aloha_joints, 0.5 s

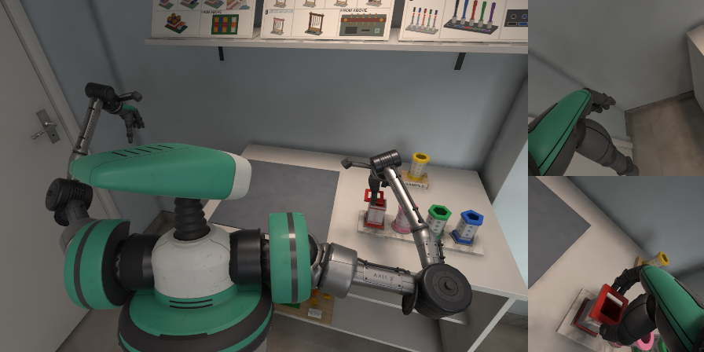R joints 130 112 -92 122 72 -79 26, 426 -513 140, -3 -7 -100, 94 -33 0, 54, tips 15 11 124, 24 80 125, 7 80 125, -10 42 56, -22 42 51. L joints 105 43 -42 73 58 -98 15, 669 327 286, 0 0 -100, -100 0 0, 96, tips 15 12 123, 21 -106 124, 4 -106 125, -13 -107 122, -28 -104 102. Torso joints 115. Base. Camera -325 -173 784, 81 2 -59, -1 -100 -5
[1.838, 0.753, -0.732, 1.273, 1.012, -1.705, 0.270, 1.00, 0.015, 0.012, 0.123, 0.021, -0.106, 0.124, 0.004, -0.106, 0.125, -0.013, -0.107, 0.122, -0.028, -0.104, 0.102, 2.276, 1.962, -1.607, 2.125, 1.256, -1.385, 0.458, 0.56, 0.015, 0.011, 0.124, 0.024, 0.080, 0.125, 0.007, 0.080, 0.125, -0.010, 0.042, 0.056, -0.022, 0.042, 0.051, 0.115, 0.000, 0.000, 0.000]

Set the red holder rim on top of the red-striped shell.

[1.838, 0.753, -0.733, 1.273, 1.012, -1.705, 0.270, 1.00, 0.015, 0.012, 0.123, 0.021, -0.106, 0.124, 0.004, -0.106, 0.125, -0.013, -0.107, 0.122, -0.028, -0.104, 0.102, 2.266, 1.981, -1.605, 2.091, 1.269, -1.360, 0.394, 0.41, 0.016, 0.029, 0.122, 0.023, 0.070, 0.124, 0.007, 0.071, 0.123, -0.010, 0.042, 0.056, -0.022, 0.042, 0.050, 0.115, 0.000, 0.000, 0.000]
